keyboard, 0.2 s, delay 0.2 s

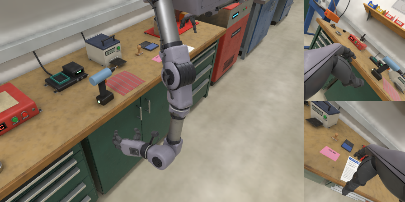R 249 637 1501, 0 100 0, -74 0 67, 96, tips 15 -12 123, 26 105 124, 5 106 125, -16 106 122, -40 102 103. L -114 748 657, -26 26 93, 96 0 26, 70, tips 15 -4 125, 24 -89 126, 5 -89 125, -15 -90 122, -37 -90 109. Base. Camera 864, 0 65 76, 100 0 0

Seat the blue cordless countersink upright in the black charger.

L> x1 B 14 9 -5.8
